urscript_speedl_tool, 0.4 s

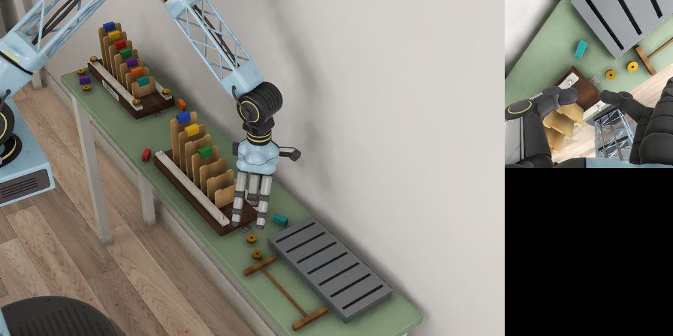R 15 1170 1319, -1 100 -1, -20 -1 -98, 34, tips 0 -29 157, 30 124 157, 0 28 160, -30 124 157. Base. Camera 1284, 0 63 77, 100 0 0

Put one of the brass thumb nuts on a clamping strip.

speedl(in_tool([-0.001, 0.064, 0.063, 0.01, -0.02, 0.69]), a=5)
rq_move(197)
set_thumb([0.000, 0.000, 0.000])
set_index([0.000, 0.000, 0.000])
set_middle([0.000, 0.000, 0.000])
set_ring([0.000, 0.000, 0.000])
set_base([0.000, 0.000, 0.000])
